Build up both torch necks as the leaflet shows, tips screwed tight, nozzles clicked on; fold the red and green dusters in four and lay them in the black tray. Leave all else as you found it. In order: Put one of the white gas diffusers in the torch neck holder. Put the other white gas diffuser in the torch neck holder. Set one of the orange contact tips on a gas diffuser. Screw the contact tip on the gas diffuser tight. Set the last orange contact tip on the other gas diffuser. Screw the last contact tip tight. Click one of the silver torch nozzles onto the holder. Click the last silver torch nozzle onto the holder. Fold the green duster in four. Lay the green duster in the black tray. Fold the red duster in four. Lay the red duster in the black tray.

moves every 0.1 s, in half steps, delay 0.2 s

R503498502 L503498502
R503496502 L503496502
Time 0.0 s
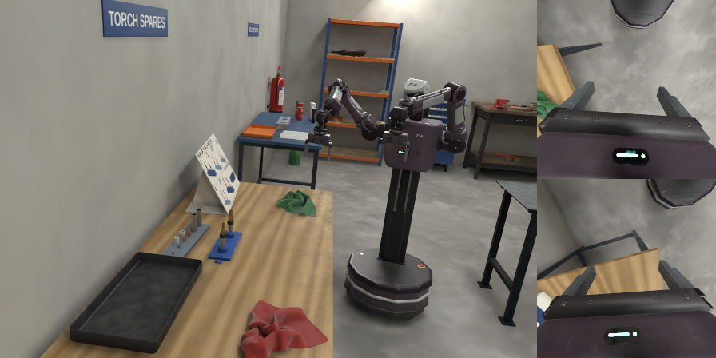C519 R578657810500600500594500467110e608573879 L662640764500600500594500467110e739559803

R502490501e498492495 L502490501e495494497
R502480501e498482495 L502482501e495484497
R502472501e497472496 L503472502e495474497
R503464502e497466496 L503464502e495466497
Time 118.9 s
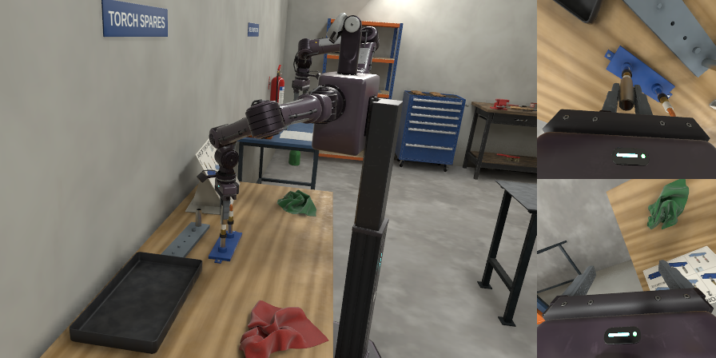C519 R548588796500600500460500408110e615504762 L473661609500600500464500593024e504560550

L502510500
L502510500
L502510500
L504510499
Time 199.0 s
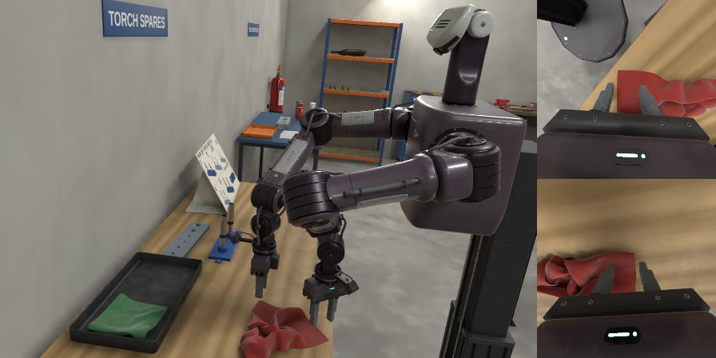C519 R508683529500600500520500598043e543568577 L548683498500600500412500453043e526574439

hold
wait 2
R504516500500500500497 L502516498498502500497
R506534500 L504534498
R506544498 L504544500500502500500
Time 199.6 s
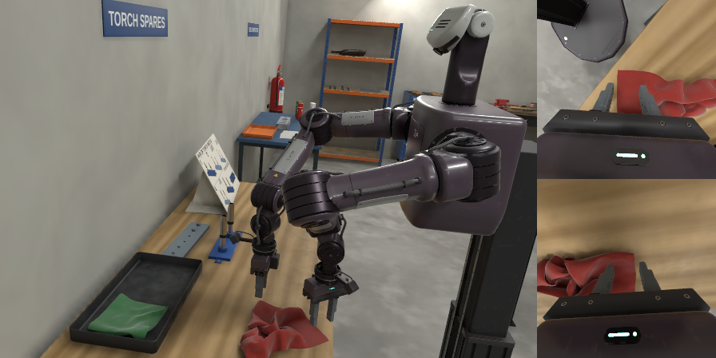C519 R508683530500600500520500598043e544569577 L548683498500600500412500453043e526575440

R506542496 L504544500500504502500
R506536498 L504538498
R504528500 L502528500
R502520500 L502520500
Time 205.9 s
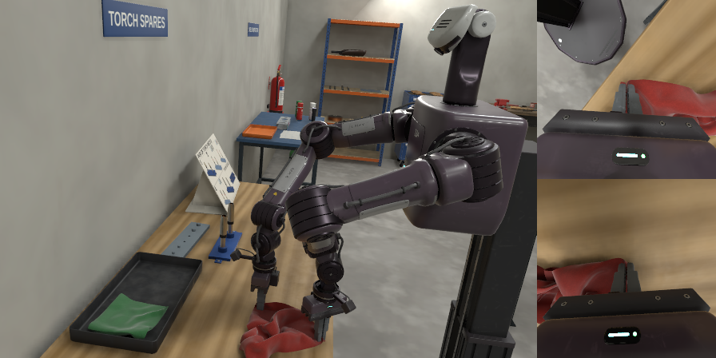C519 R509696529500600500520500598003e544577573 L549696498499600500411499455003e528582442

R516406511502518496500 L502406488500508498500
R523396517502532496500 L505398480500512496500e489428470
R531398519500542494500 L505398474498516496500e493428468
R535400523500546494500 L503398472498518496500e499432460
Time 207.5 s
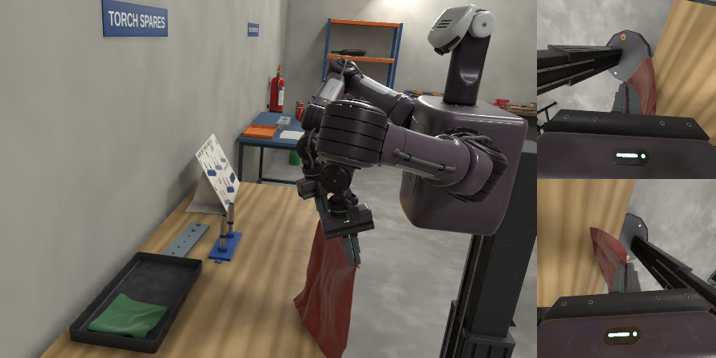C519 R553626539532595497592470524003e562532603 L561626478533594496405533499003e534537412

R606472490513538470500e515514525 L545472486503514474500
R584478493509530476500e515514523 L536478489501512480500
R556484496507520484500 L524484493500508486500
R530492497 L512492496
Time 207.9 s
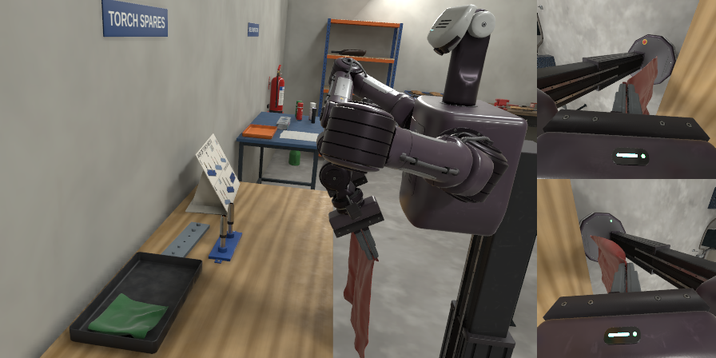C519 R576620537549587494587450495003e566531607 L570620475550586493414550510003e536537408

hold
hold
hold
hold
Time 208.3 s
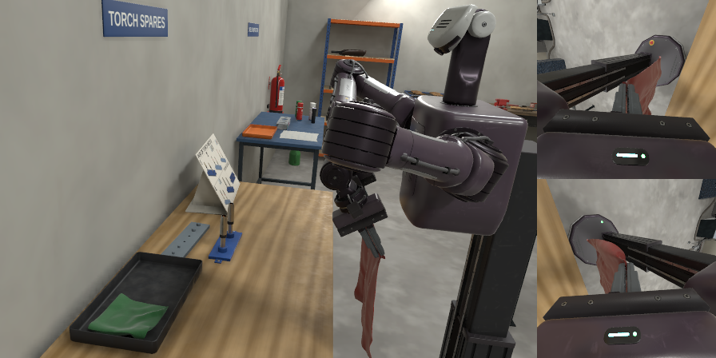C519 R581618537553584492584446488003e568532609 L572618474553584492417554512003e536537408

hold
hold
hold
hold
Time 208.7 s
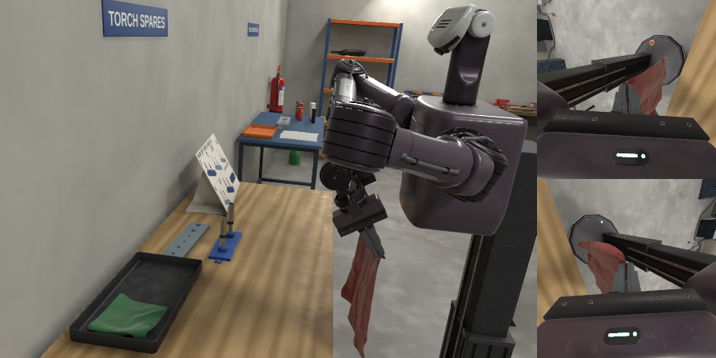C519 R581618537553584492584446488003e567532609 L572618474554584492417554512003e536537408

hold
R504518502 L502520496
R504540502 L502542496500500502500
R502570502502500502500 L502570496500500504500
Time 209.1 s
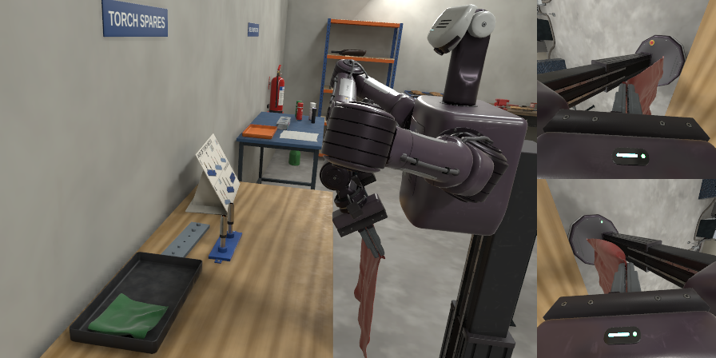C519 R581620537553584492584446489003e567533609 L572620474553584493417554512003e536538408

R502594502502500506500 L500594496500500506500
R504606504502502506500e467552481 L500608496500500508500e479550529
R502610504502502508500e469552479 L500610494500500508500
R494608506502500508500 L492608494500500508500
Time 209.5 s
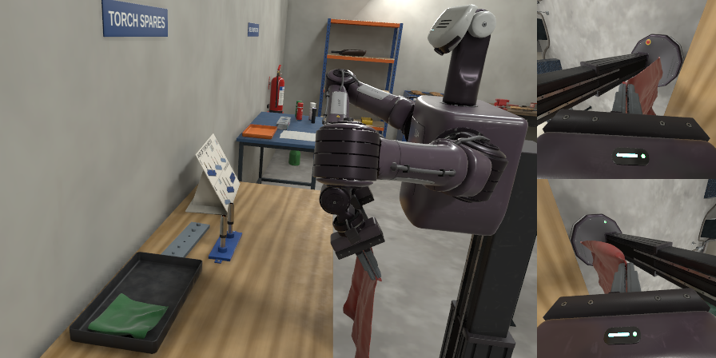C519 R581635537551585492585448488003e562540607 L572636474552585493416552512003e533545410

R484606507502500510500 L480606495500500510500
R454592512503500518500 L450592500501500520500
R423574517505500524500 L422574505501500528500
R405554519507500528500e490524492 L402556509501500530500e491504524
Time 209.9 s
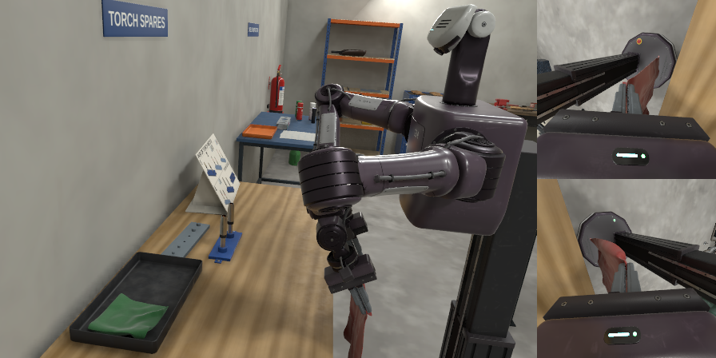C519 R578658537546589492588454488003e556552603 L569659474547588494413547513003e529556416

R395540520507500528500 L394542508501500530500
R395530522507500528500 L392530510503500528500
R395524520505500526500 L394524510503500528500e493496518
R397518518505500524500 L394516508501500526500e495502516
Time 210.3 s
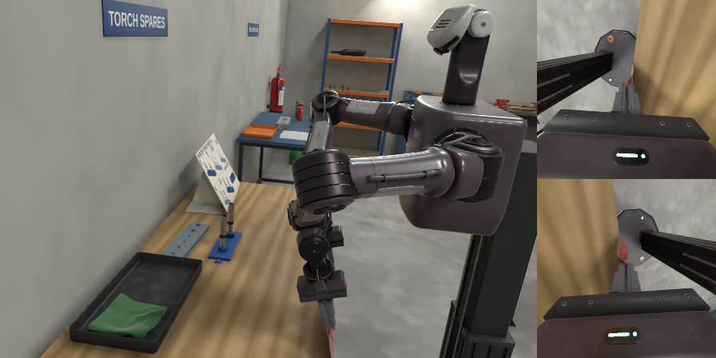C519 R556669541527596495595472486003e554557600 L547670477528596497405528514003e528559420

R397512518505500524500e494514492 L394512508501500524500e498512510
R399510518505500524500e496518494 L396510508501500524500e498510510
R401508521505500522500 L398508508501500524500
R399506520505500522500 L398506508501500524500
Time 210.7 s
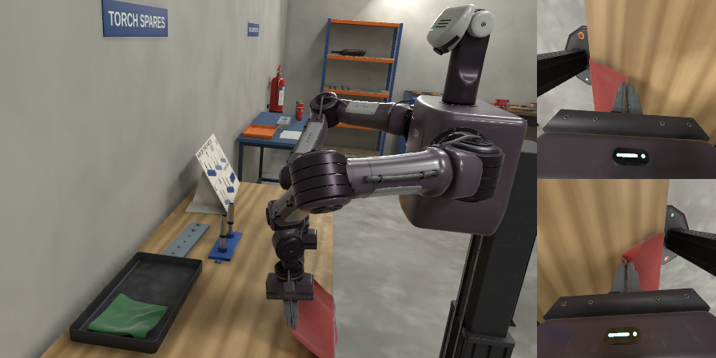C519 R533673544510599498598490486003e553558598 L524673480511599499402511514003e527559422

R399508520505500522500 L396506508501498524500
R401508519505500522500e485504473 L398506508501498524500
R405506519505500522500 L404504507499500524500
R425504515503500518500e494516488 L426502503499500520500
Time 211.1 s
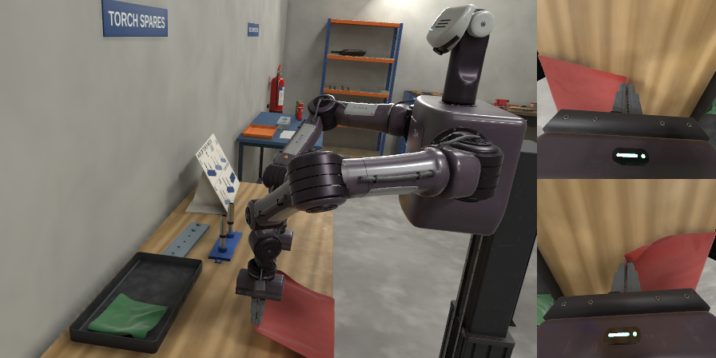C519 R511674547494600500599506486003e551560595 L502675484495600502401495514003e526561425

R454502512504502512500e498524494 L450502500500498514500
R480500509e502518500 L474500499
R496500508e500508498
Le498498510
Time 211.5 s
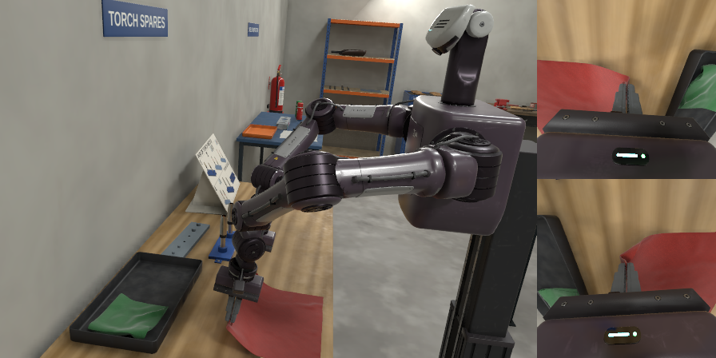C519 R497675549484599502598516486003e549562593 L488676486484599503402483514003e525562429

hold
hold
hold
R516500505502500504500 L514500494500500504500
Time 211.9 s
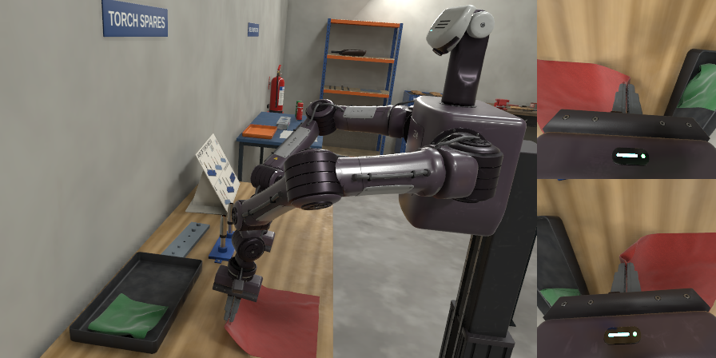C519 R497675549483599502598517486003e549563593 L488675486483599503402483514003e525561430

R534500503502500508500 L532500495500500508500
R560500500502502512500 L556500494500500512500
R582500499504502514500 L576500493499500516500
R594506497503502516500e523506531 L588504491499500518500
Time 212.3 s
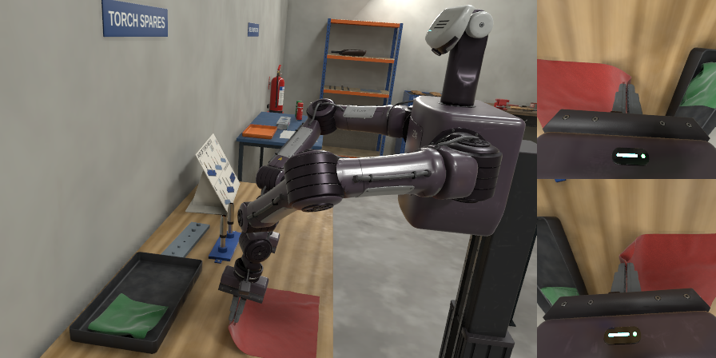C519 R501675549479598502597521486003e551563595 L492676486480598504403480515003e526561428

R596512495503502516500 L592510489501500518500e511528470
R596518493504502514500e525534525 L593518487501500516500
R594524489504500512500e527546523 L591524483500500514500e513550480
R594528489502500512500e529552519 L591526483500500512500e519556479
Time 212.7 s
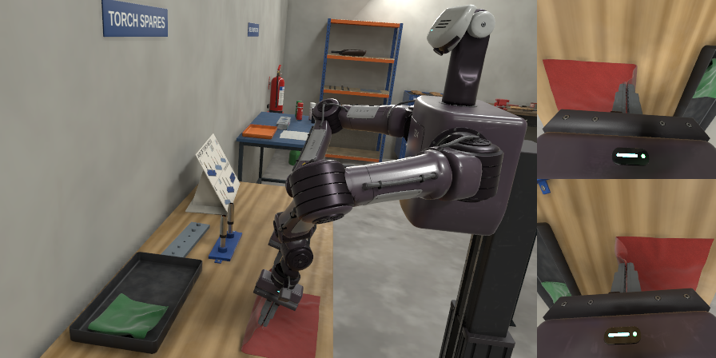C519 R521677547468595504594532485003e556564602 L511677485468595505406468515003e528564422

R592530489502500512500e529552515 L589528483502498512500e516552487
R578534491502500510500e524548507 L577534485502498510500e518552489
R562542494502500506500e520544503 L560540488500500508500e518548495
R542544497502500504500e512536496 L542542489e510534504
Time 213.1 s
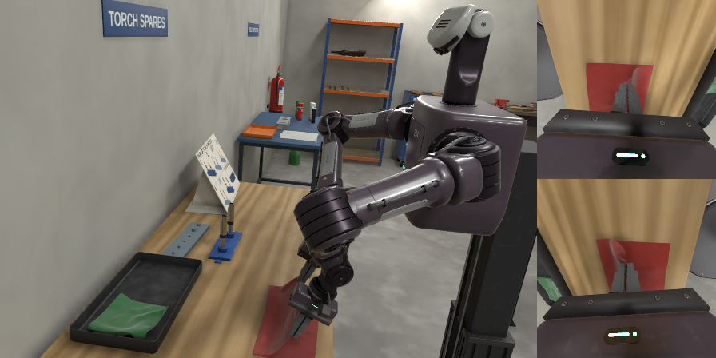C519 R540682544460592505590540486003e563574607 L530683482460592506410460514003e531574418

R530542499e506528492 L528542491e508528506
R520532499e506522494 L516532493e508522500
R514522500e508516498 L510520494e508516498
R510512502 L508510494
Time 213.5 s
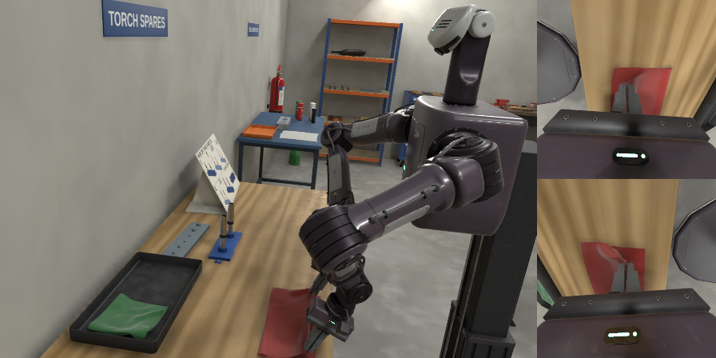C519 R548691543458591506589542486003e565582607 L539692480458591506410458515003e534583418

hold
L500500496
hold
R502502504502500500522 L498500496500498502522
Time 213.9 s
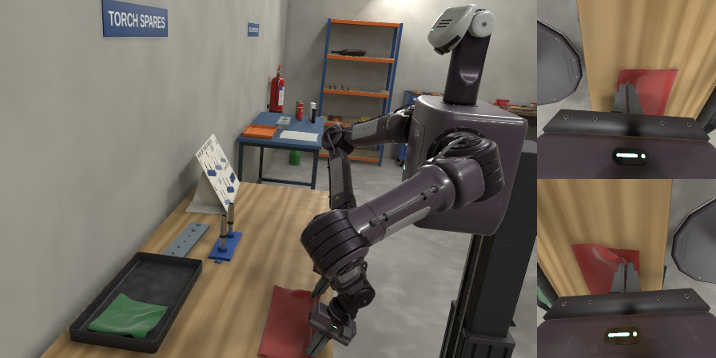C519 R549693543458591506590542486003e566584606 L540694480458591506410458515003e535585418

hold
R502500502
L500500496498500500500
R502500500500500500500
hold
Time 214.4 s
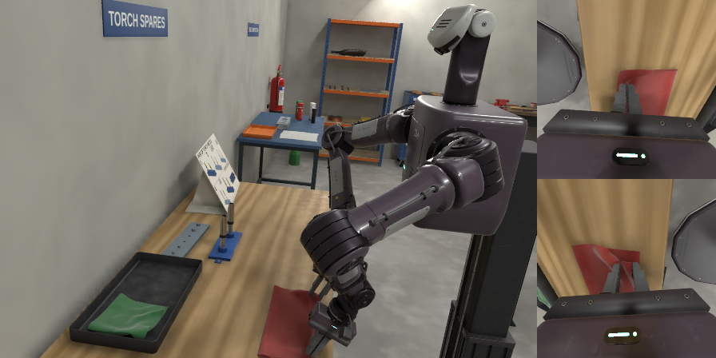C519 R549693543458591506589542486025e566584606 L540694480458591506411458514005e534585417

R504498500 L502498500
R508492498 L508492498
R516484499 L516484497
R524466497498500494500 L524468497500500496500
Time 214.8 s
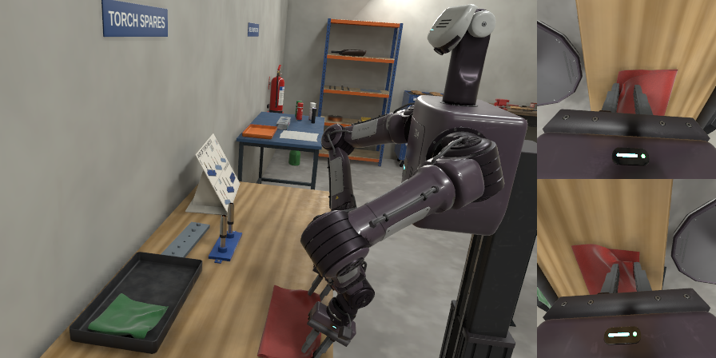C519 R550693543458591506590542486025e566584606 L540693480458591506410458515025e535585417

R526450495498500488500 L526452499498500490500
R514442496497500478500e531504523 L516446501497500480500e517502471
R502442502495500470500e506490510 L502448502497500472500e500484490
R496442508497502468500e482472499 L494448504495500468500e482468507
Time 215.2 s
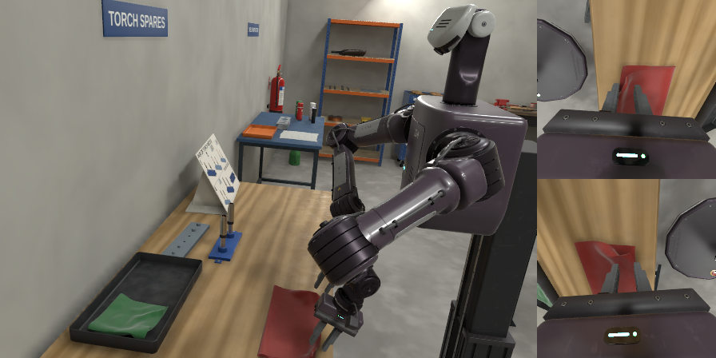C519 R554683542467594504593533486025e573584612 L545684480466594505407466515025e538585411

R489434518495504470500e484454507 L492454510493508468512e475460521
R483418531493510474500e507440528 L489464524491524474500
R476412547489516482500e537438541 L489478534493538482531
R474414557488518492500 L489492536494550490500
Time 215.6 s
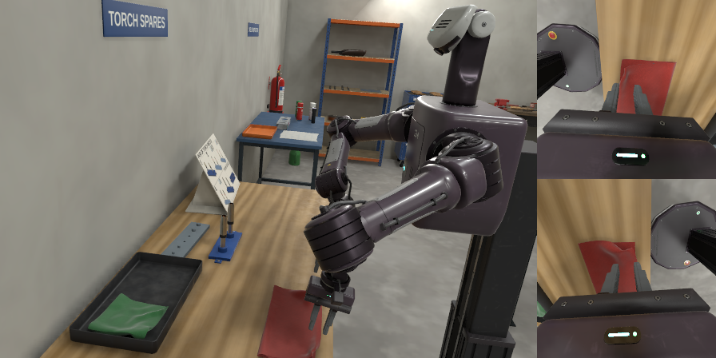C519 R552670545486599501597514482025e571578613 L543675481486599502403486521025e535580412

R472418563488520496500 L489500538496556496531
R468420565488520498500 L487506540498558498500
R470420565488520498500 L483512541498558498520
R476420567488522498500 L483514541498558498500
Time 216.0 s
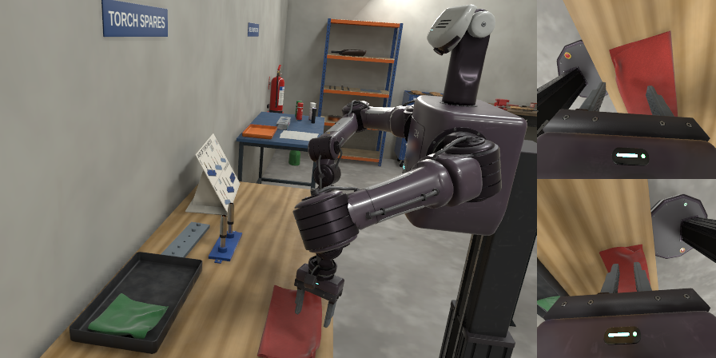C519 R546652558492599493595505468025e583566624 L540674489494600502418494557074e530576420

R486422570482524503514 L483512541498558498500
R498426570476526511500 L485512541498558498500
R512430570469528519521 L487512542498558500500e488488556
R524432569463530525500 L487512542498558500500e492492560
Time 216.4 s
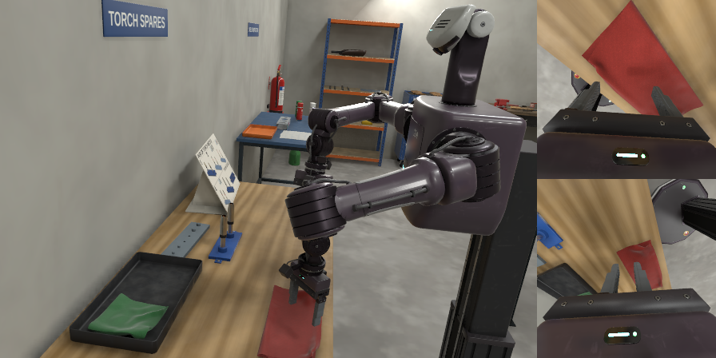C519 R541635574489598482587501451025e603559630 L535677499497600502450497587090e528576430

R526444561467528523500 L483512541498558498500e494492556
R521460543477520517500 L485514539498556498500
R509476522486512512500 L483512533498548498500
R502490508 L487508522498536498500
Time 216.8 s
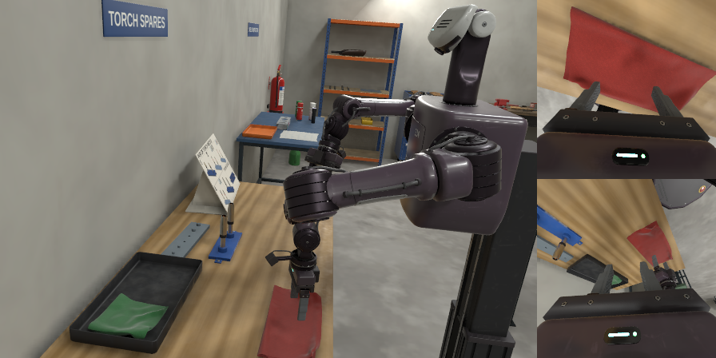C519 R546622588468588464575501434046e638556627 L532680509499600501492499600090e526574443

L492504512500520500500
hold
hold
L504498498500500500500
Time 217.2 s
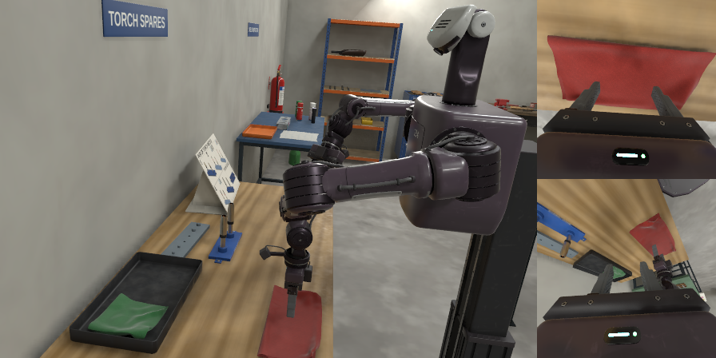C519 R546620590464585461573500432046e646556624 L529682513500600499515501599090e526573451

hold
L502498498
hold
hold
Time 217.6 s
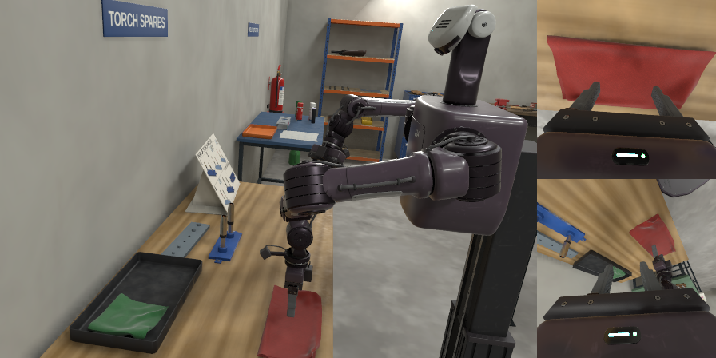C519 R546620590463585462573500431046e646556624 L530682514500600499515501599090e526573451

R500500494
hold
hold
hold
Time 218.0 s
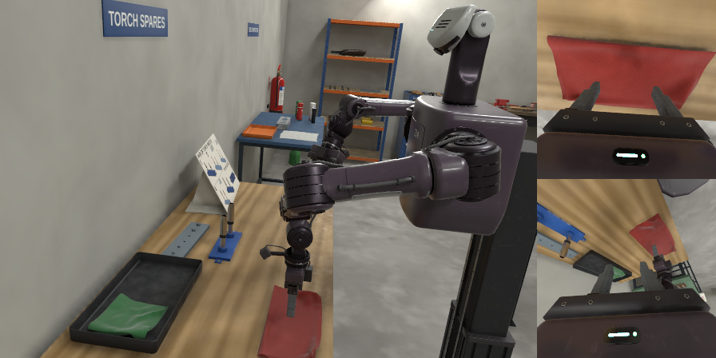C519 R546620590464585462573500432046e646556625 L530682514500600499515501599090e526573451

L510514498
L516532497500498500500
L520546495
L520550495502498502500
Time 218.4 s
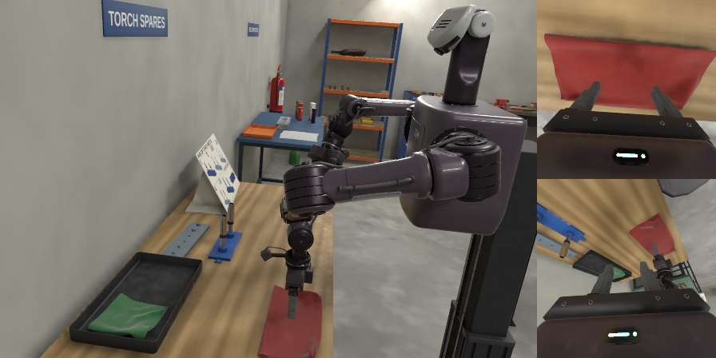C519 R546620590464585462573500432046e646556625 L531685513500600499515501599090e526576452

L516542497502498502500
L506528498
L502518498
L502514496
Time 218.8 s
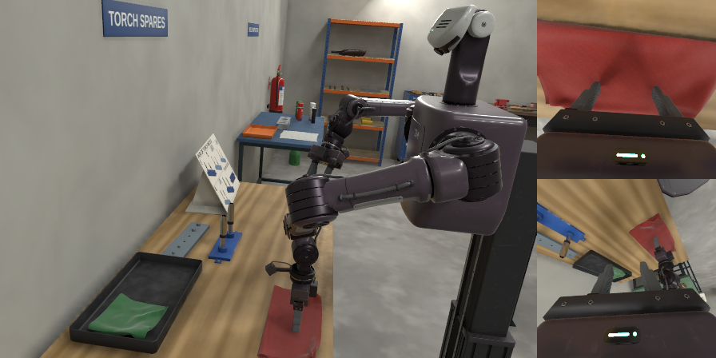C519 R546620590464585462573500431046e646556625 L534694513500600500513500599090e528581453

L502508498
hold
L502504498500500500490
L502504498500500500490
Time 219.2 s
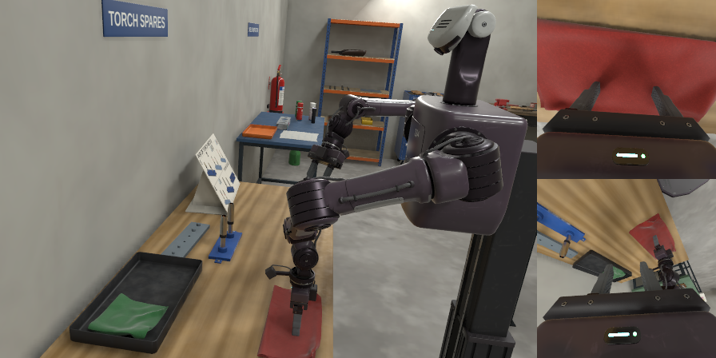C519 R546620590464585462573500432046e646556625 L534696513499600500513500599090e529582453

L502504498500500500490
hold
L502504496500500500490
L502504496500500500490
L502504496500500500490
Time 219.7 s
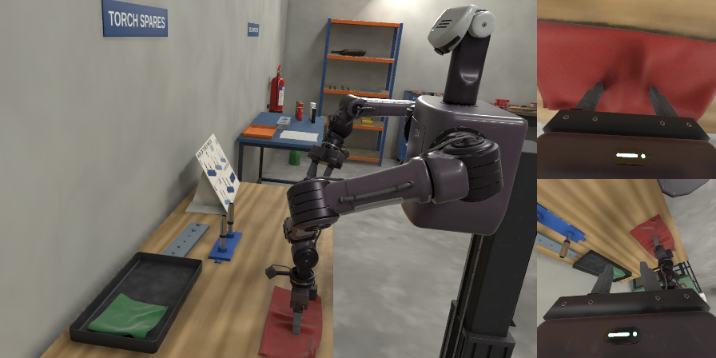C519 R546620590464585462573500431046e646556625 L534696513499600500514500599080e529582453

L502504496500500500490
L502504496500500500490
L502504496500500500490
L502504496500500500490
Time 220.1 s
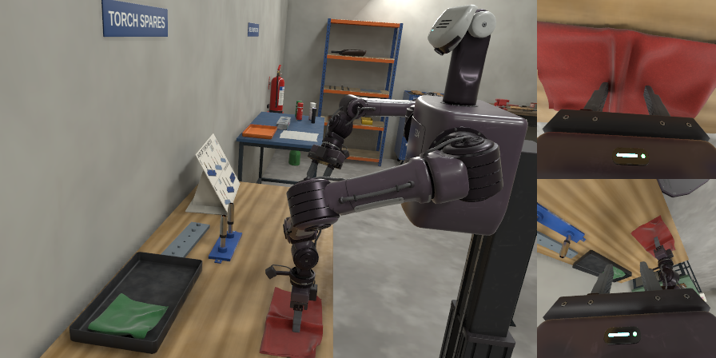C519 R546620590464585462573500431046e646556625 L534696513499600500514500599061e529583453

L502504496500500500490
L502504496500500500490
L502504496500500500490
L502504496500500500490
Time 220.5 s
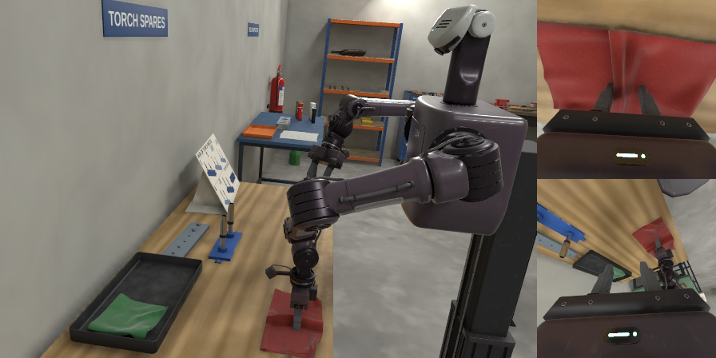C519 R546620590464585462573500431046e646556625 L534696513499600500514500599039e529582453

L502504496500500500490
L502504496500498498490
L502504496500498498490
L502504498500500500490
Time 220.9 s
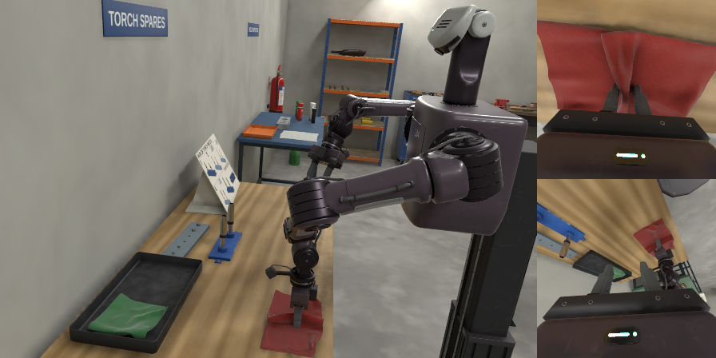C519 R546620590464585462573500431046e646556625 L534696513499600500514500599022e529582453

L502504498500500500493
L502504496500500500495
hold
hold
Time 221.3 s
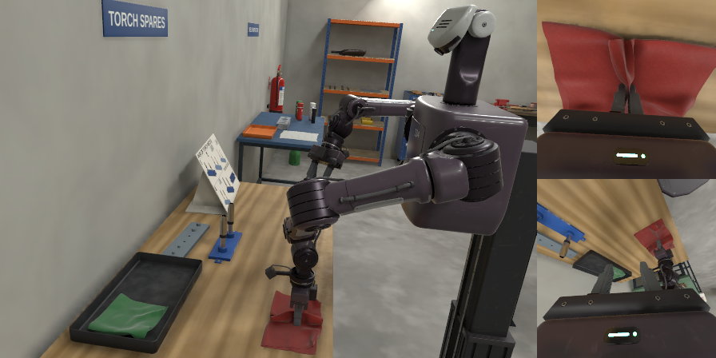C519 R546620590464585462573500432046e646556625 L534696513500600500513500599004e529583453

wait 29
L500486496
L500466498
L502438500
L502414498e484448489
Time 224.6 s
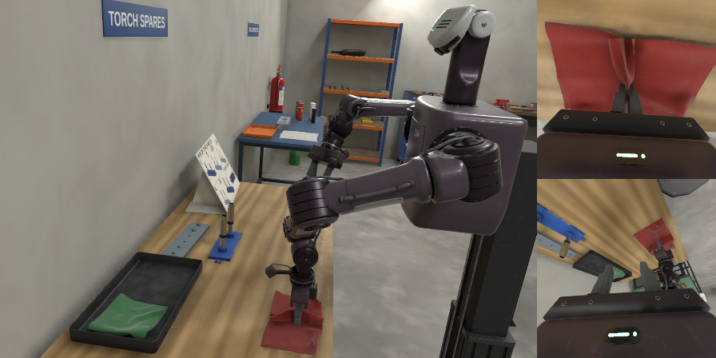C519 R546620590464585462573500432046e646556625 L534694513500600500513500599004e528582453

Re496508504 L502402496
L502398496
L502400492
L503402484
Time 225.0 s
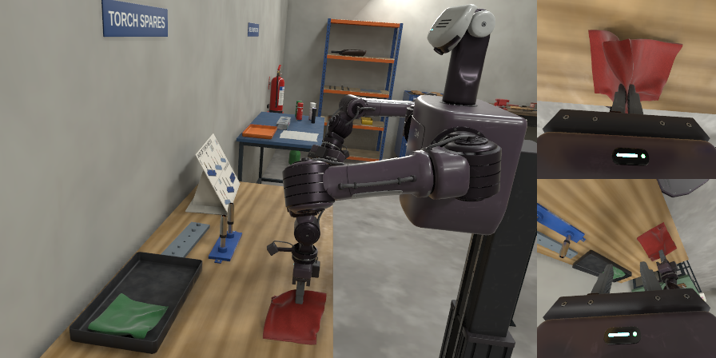C519 R546620590463585462573500432046e646557625 L534672513500600500513500599004e525569448

L501406470
Re496500500 L501410458e499424464
L502416446e507406460
L502422436e516414447
